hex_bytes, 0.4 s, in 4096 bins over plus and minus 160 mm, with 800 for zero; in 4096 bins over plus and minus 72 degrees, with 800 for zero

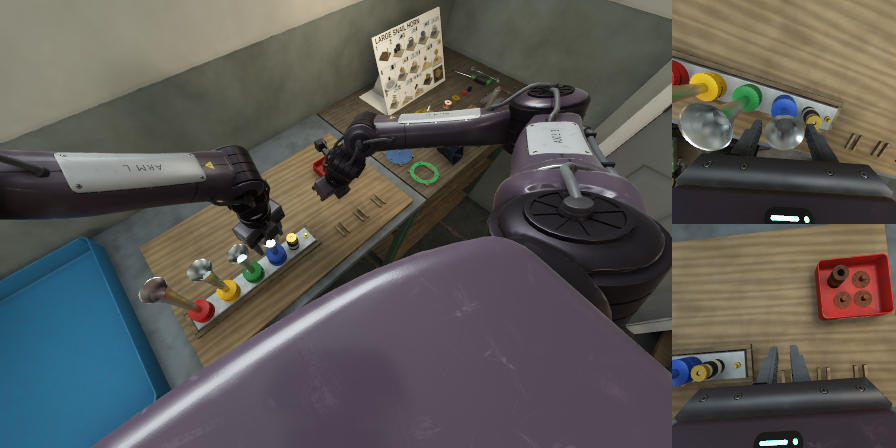R -28 611 456, -25 92 28, 75 0 66, 16. L -174 596 291, 0 100 0, 60 0 80, 62. Camera 752, 0 87 50, 100 0 0

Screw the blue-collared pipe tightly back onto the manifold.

8027FF801800800800D9C8027FF8008027FF75C708
